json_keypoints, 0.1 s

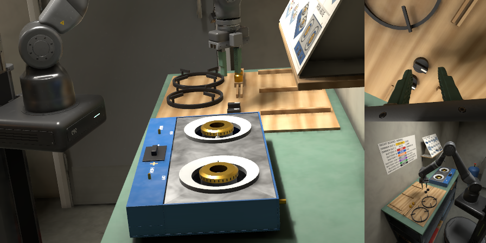R 529 242 945, 0 -1 -100, 62 78 -1, 38. Base. Camera 1037 -1394 1416, -36 87 -34, 93 35 -8
{"arm": {"points": [529.2, 242.9, 1064.8, 510.9, 218.7, 945.1, 547.3, 264.3, 944.5]}, "base": [0.0, 0.0, 0.000]}

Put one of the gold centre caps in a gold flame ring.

{"arm": {"points": [519.0, 295.2, 1061.8, 503.0, 270.3, 941.9, 534.9, 319.3, 941.7]}, "base": [0.1, 0.0, 0.000]}
